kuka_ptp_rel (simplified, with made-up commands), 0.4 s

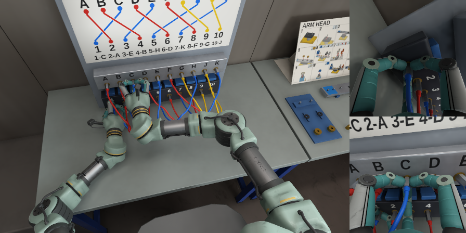R joints 81 1 -100 78 19 -91 -106, 722 75 1045, 100 3 -4, 1 -82 -58, 9, tips 0 -14 130, 10 5 132, -11 6 132. L joints 50 31 -70 85 -18 -55 -67, 731 176 918, 100 -4 -6, 7 9 99, 9, tips 0 14 131, 10 -5 131, -11 -6 131. Torso joints 354. Base. Camera 94 76 1698, 55 -16 -82, -23 -97 3

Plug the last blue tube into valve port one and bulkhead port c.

R: PTP_REL {A1 0.15, A2 -0.07, A3 0.06, A4 -0.10, A5 0.01, A6 0.06, A7 -0.09}
R: GRIP(0.0)
R: SET_thumb({thumb_x 0.0, thumb_y -1.7, thumb_z 0.7})
R: SET_index({index_x 1.1, index_y 0.9, index_z 0.2})
R: SET_middle({middle_x -1.1, middle_y 1.2, middle_z 0.7})
L: PTP_REL {A1 -1.11, A2 1.21, A3 0.37, A4 3.22, A5 0.64, A6 -1.92, A7 -0.33}
L: GRIP(0.0)
L: SET_thumb({thumb_x 0.0, thumb_y -0.7, thumb_z -1.3})
L: SET_index({index_x -2.1, index_y 1.1, index_z -1.2})
L: SET_middle({middle_x 0.6, middle_y 0.5, middle_z -1.0})
SET_base({forward -0.1, left -0.1, turn_left -0.04})
